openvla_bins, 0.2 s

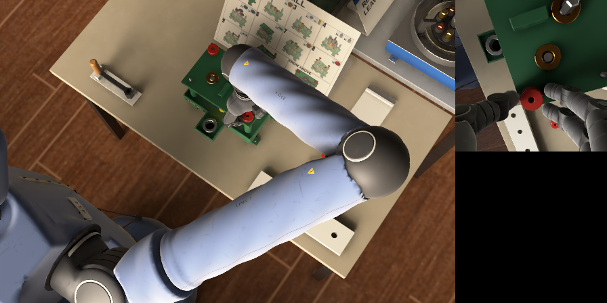R 55 -101 1618, 4 28 96, 83 -54 12, 33, tips 0 -28 176, 15 27 178, -15 27 178. Base. Camera 2509, -5 -27 -96

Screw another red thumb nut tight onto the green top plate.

128 128 128 128 128 128 44 128 131 128 128 125 128 128 125 128 128 128 128
